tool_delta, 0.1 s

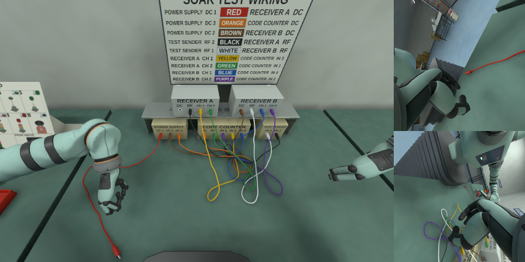R 352 355 182, -12 94 31, -94 -1 -34, 9, tips 15 24 90, 15 55 92, 5 37 62. L -215 462 152, 28 96 -2, 8 -1 100, 9, tips 15 -24 90, 15 -55 91, 6 -36 62. Base. Head 0 39. Camera 555, 0 73 68, 100 0 0

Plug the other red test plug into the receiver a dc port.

R500500500500500500499t500500500i500500500m500500500 L503475502505498517501t501500500i500500500m500499499 B500500500
